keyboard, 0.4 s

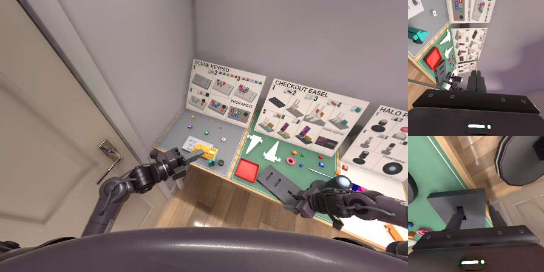R 378 729 170, -24 94 25, -74 -1 -68, 59. L -14 499 281, 86 9 50, 0 -98 17, 0. Base. Head 0 54. Camera 753, 0 81 58, 100 0 0

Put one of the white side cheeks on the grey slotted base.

R> r19 w2 q1 z5
